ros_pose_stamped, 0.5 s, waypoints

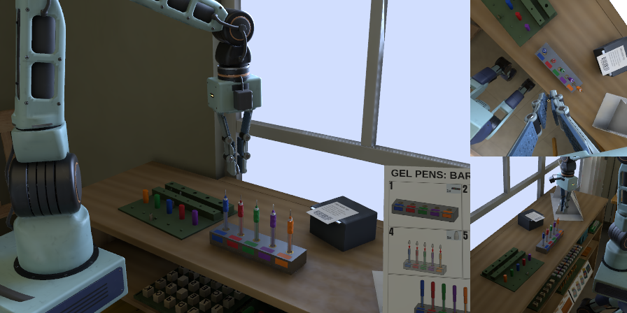R 366 -174 244, 2 -1 -100, 84 -54 2, 10. Camera -508 -759 644, 78 52 -34, 56 -83 -1
pose: {position: {x: 0.3661, y: -0.1736, z: 0.2439}, orientation: {x: 0.877, y: 0.481, z: 0.004, w: 0.010}}
gripper: {position: 0.0102}

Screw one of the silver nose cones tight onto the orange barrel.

pose: {position: {x: 0.3318, y: -0.2085, z: 0.2439}, orientation: {x: 0.828, y: 0.561, z: 0.000, w: 0.000}}
gripper: {position: 0.0000}
